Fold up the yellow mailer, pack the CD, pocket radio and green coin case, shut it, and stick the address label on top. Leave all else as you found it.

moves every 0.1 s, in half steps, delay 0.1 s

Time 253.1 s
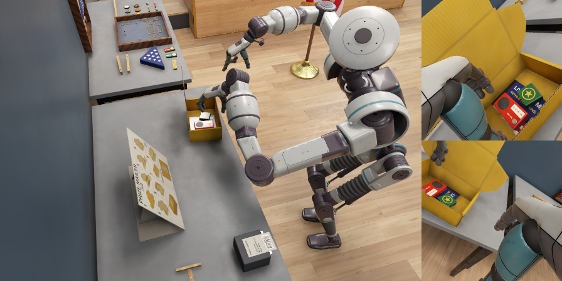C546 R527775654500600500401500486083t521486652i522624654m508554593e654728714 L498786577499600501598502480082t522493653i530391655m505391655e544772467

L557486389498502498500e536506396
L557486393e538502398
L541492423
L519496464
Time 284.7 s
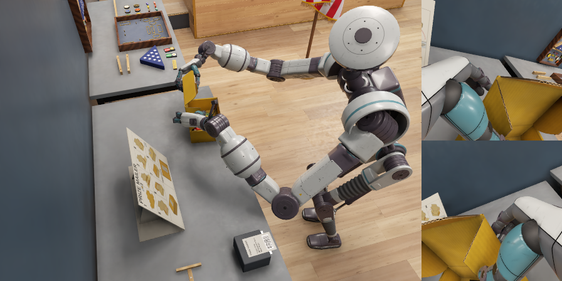C546 R464780617510553416400503491055t522519653i530595655m506594654e591793671 L469780561494553585600497509105t522507653i530383655m506382654e573811454

R490480573502500498500t500501500i500498499e493466521 L507490436e513488447
R486456587506500497500t500505500i500496499m500499500 L506484424498502500500
R484420558518498488500t500508500i500495499m500498500 L505488416492506503500
R482396512531494482500t500501500i500502500m500500501e428400496 L505500418483514508500t500499500
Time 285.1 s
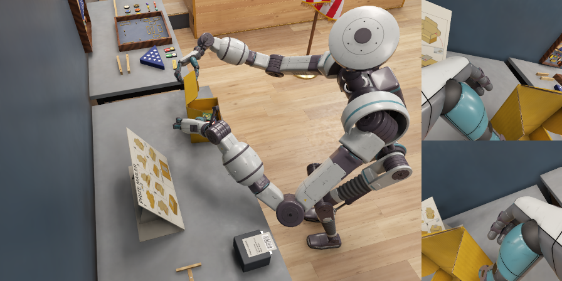C546 R462775632510555417401505491050t522522653i530592654m506594654e590788675 L470778548494554584600497508104t522507653i530383655m506382654e576810444

R481380475539494477500e414386480 L504518426474520513500t500498500
R483382459542494475500m500501500e411378470 L503532432466526516500t500498500
R486402438539494477500 L505546450459532517500t500498500
R488432410535492480500 L505550466455536520500t500498500
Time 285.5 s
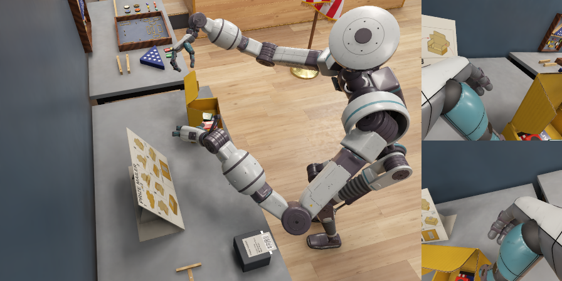C546 R459753628524570433403524490052t522522653i530594654m506594655e574766673 L471783533500569573600507493102t522505654i530383655m506382654e578803431

R489468386528492484500 L504556488451538520500t500497500
R491492374522494487500 L500558500451538522500
R493506370517494490500 L499542508464528515500
R493508370515494490500
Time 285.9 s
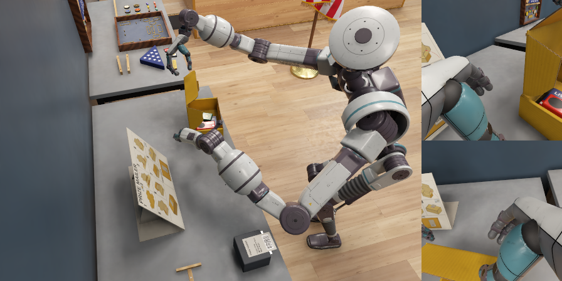C546 R458747606535578448407536492052t522522653i530594654m506594654e561754661 L472795530504589546592514464099t522502654i530383655m506382654e575795427

R495508370515494490500e455476429 L502502500496504501500
R497508370515494490500
R506518394513494492500 L500498498500500500500
R518528426509496495500
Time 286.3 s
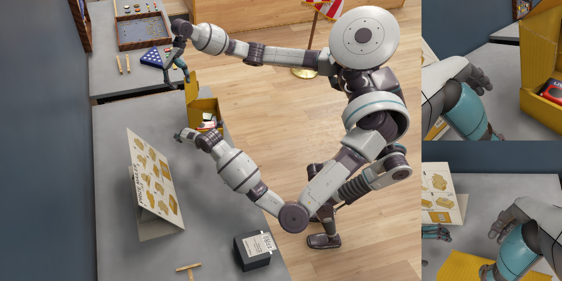C546 R457749581543580458410543492052t522522653i530594654m506594654e552750647 L472796530504590542591514461099t522502654i530383655m506382654e574794427

R519528464504498497500
R512514489
R502500498500500500500
L500500500
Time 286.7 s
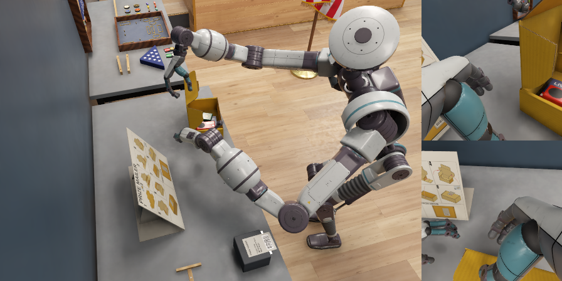C546 R460753574545581461411546492052t522522653i530594654m506594654e550752642 L472796530504590542591514461099t522502654i530383655m506382654e574794427

R500500498
R504502501 L507496505502498498500
R512510502500496500500 L528484520507490493500
R520518501500494498500 L550472533512484487500
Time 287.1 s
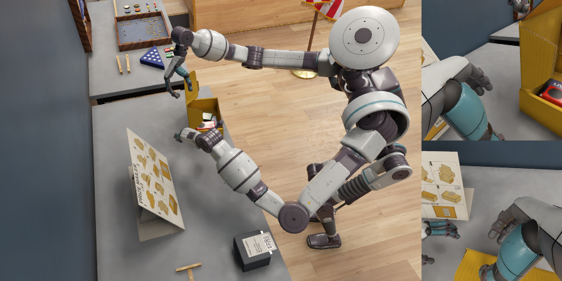C546 R460753574545581462411545492052t522522653i530594654m506594654e550752642 L473796531505590543592514462099t522502654i530383655m506382654e574794427

R528526500 L561466541514482486500
R528532502501498496500 L563468541516482486500
R524538503502500488500 L563468541516480484500
R518542502502500482500e504510503 L559468540514482484500
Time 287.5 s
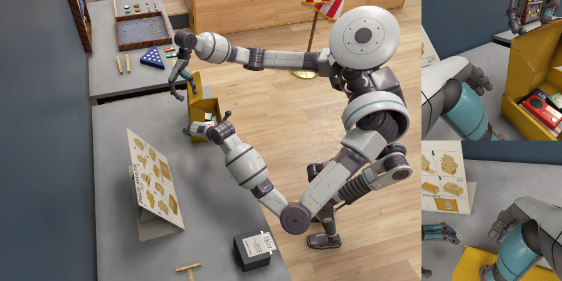C546 R466758574547580463412547490053t522521653i530594654m506594654e552756645 L485789539506585553597508476099t522502654i530383655m506382654e576797428

R512544500501500480500e498496502 L552472545512484485500
R506544501502500482500t499501500e501490506 L540478548512488489500
R502540500502500488500e501496504 L521488553
R506534501500500502500t499503500 L511500550503498496500
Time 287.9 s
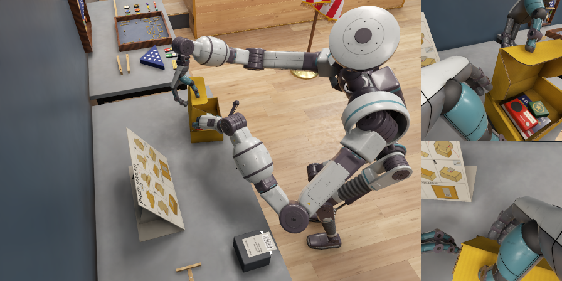C546 R469766574557574464419558491055t522519653i530594654m506594654e553756646 L494783548507579561599501487099t522502654i530383655m506382654e576801432

R530526504497500526500t499505500 L517514537
R555520509494502546500t499507500 L530526520
R573520512495502556500t499508500 L535534507
R575524510492500557500t498509500e602584595 L534536505
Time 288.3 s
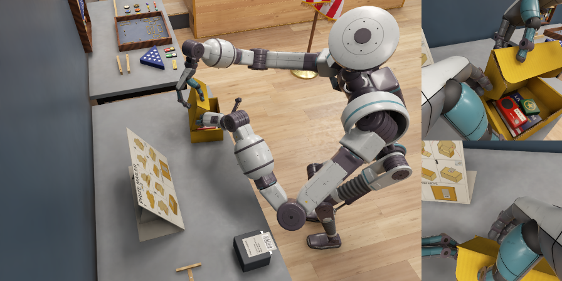C546 R475771575543582462410542490056t523518653i530594654m506594654e559763655 L499786554508579561599500487099t522502654i530383655m506382654e576804436

R570534507493500555500e608584585 L528540504
R558536506491500549500t497506500 L520540503
R536526505496500530500 L512526502
Rt497506499
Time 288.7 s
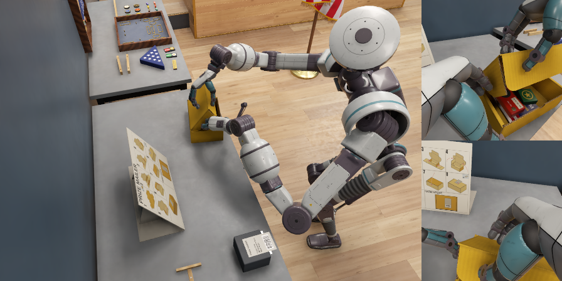C546 R486776577511591459401507489052t522522654i530594654m506594654e579777672 L504794555508579561599500487099t522502654i530383655m506382654e582809434

R498504498
hold
Rt497502499
R498502502498500502500
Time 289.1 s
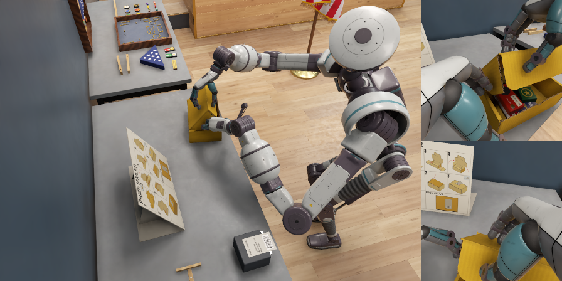C546 R487777576510591459401506489051t521523653i530594654m506595654e582779674 L504794555508579561599500487099t522502654i530383655m506382654e582809434

hold
Rt498502500
Rm500499500 L493502491
Rt498501500 L477506465498502502500
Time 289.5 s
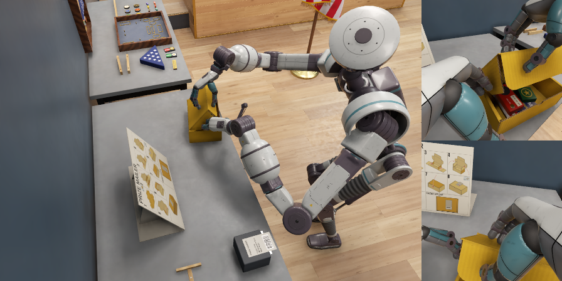C546 R487777576510590458401506489051t521523653i530594654m506595654e583779674 L505794555508579561599500487099t522502654i530383655m506382654e582809434

Rm500499500 L455514444495506505500e507476461
Rt498501500 L432524450490512511500
L417534471486518514500
L411540488484520516500
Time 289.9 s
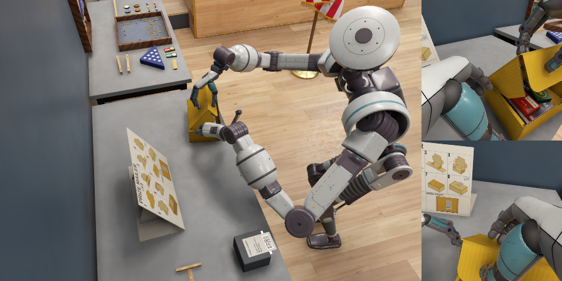C546 R487777576510590458401506489052t520522653i530594654m506594654e583779674 L495797546508582557598504481099t522502654i530383655m506382654e583805429

R498504502t499502500 L411540490484520516500
Rt499502500 L411540488484520516500
L420542495486518516500
L442544525488512513500
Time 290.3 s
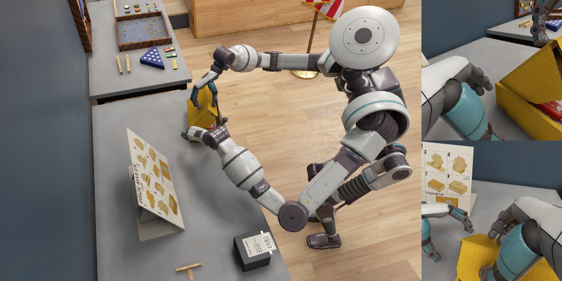C546 R487777577510590458401506489053t521521653i530594654m506594654e583779674 L477805543506588546593511466099t522502654i530383655m506382654e576801432

R502506502499500506500 L469546552493506507500
R512520504499504522500 L494532562497502504500
R522532503497506536500 L509520552
R528534502497504536500t499503499 L517508539
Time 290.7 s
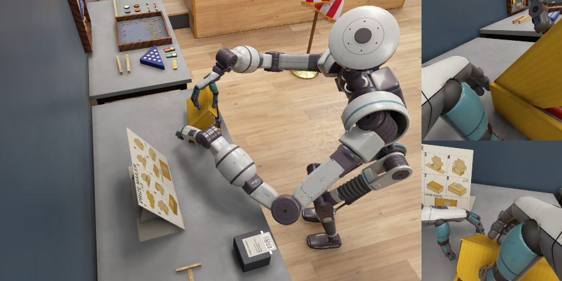C546 R488779577502591458400497490053t521521654i530594654m506595654e585781676 L472813552505590542591513461099t522502654i530383655m506382654e571801440

R528530502496502532500 L515500526
R528530500495500534500t499503499 L510502515
R531534496495500536500
R529538498497500538500t500503500 Li502503501
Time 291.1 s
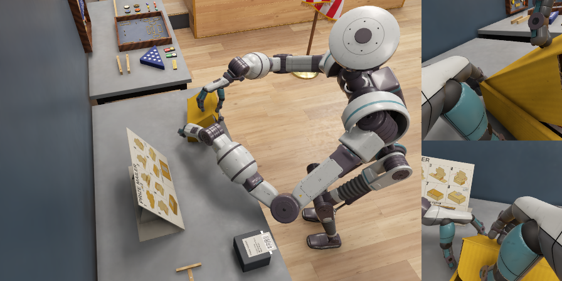C546 R493785577481588456404475492052t520522653i530594654m506594654e599788682 L473814556504590543591514462100t522502654i528380654m506382654e571803443

R524542499497500538500t501503500
R518546500495500540500 Li503504501
R514542498495500536500t501503500 Li503505501
R508526499497500522500t502503500e547534496 Li503506501
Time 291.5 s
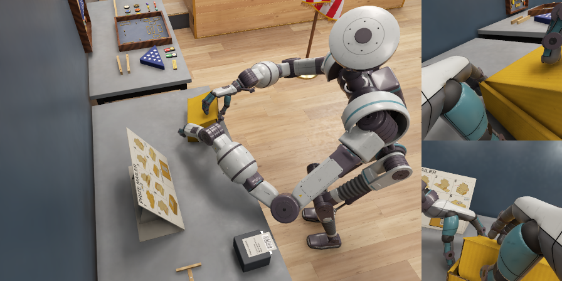C546 R496793577460579454413451493052t520522653i530594654m506594654e615797684 L474814556504590543592514462101t522502654i529380654m506382654e571803443

R502510498499500510500t502503501
L504500503i502506501
hold
Rt502503500 Li502506501
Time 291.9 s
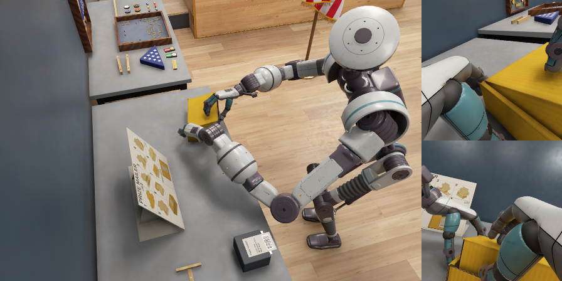C546 R497795577455576454416446493052t521521654i530594654m506594654e621801684 L474814556504590543592514462100t522502654i530381654m506382654e571803443

hold
R500500498505502491500 Li501507501
R503504496512506473500 Li501507501
R505506495519508460500
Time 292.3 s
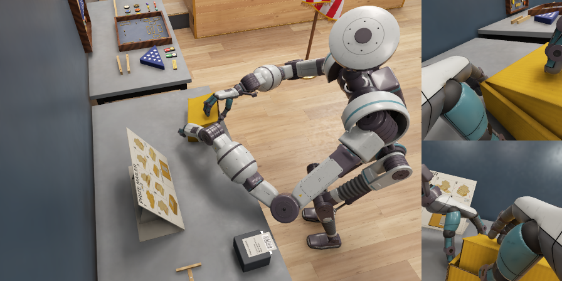C546 R498795577458579456414450492053t521521654i530594654m506595654e620801684 L474814556504590543592514462099t522502654i530382654m506382654e571803443

R503512492522508457500
R501512494522506455500
R499512496522504455500t500503499
R497510496524502455500 L490480485i500502501e492482487
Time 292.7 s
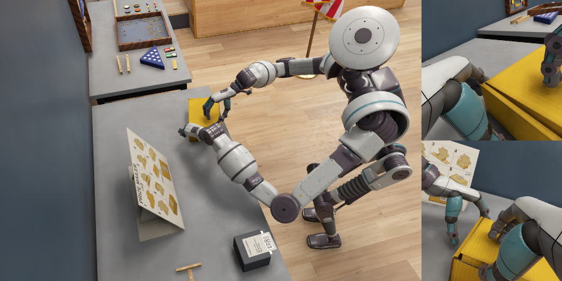C546 R499798577482593469403478492052t522522654i530594654m506596654e606795681 L474814556504590543591514462098t522502654i531386655m506382654e571803443

R495510495524500455500t500501499m500498500 L475452460i500501500
R495506495519500466500t499498500 L470418454i500499500
Rt499497500 L482404465i499496499
R501492504 L509400477492502501500
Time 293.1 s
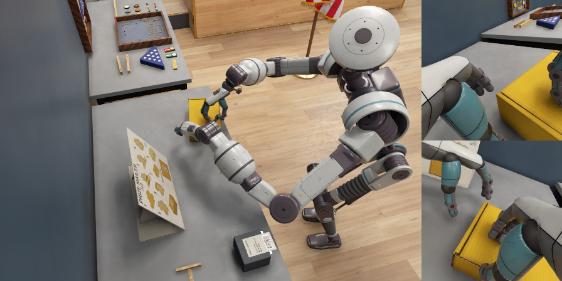C546 R499799576506598483400504492050t522524653i530595654m506595654e589789674 L470803550504590543591514461097t522502654i531386655m506382654e568798440

R504470513500498498500 L538408475484502500500
R498454542504494501500 L563424468476502499500i500499500
R496454574505490505500e526456550 L578438462470500498500i500499500e489442458
R494466602507486505500m500501500 L586448461466500497500
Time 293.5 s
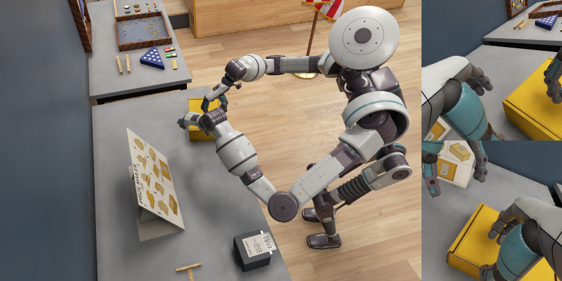C546 R499793582506599485401505489052t522522653i530595654m506593654e588786675 L478786544504595532591510459099t522502654i530383655m506382654e564789435

R495470614507486505500 L588450463466502497500
R494472616509486505500 L566466475474502497500
R495472612509486505500 L532484486
R493472610509484505500
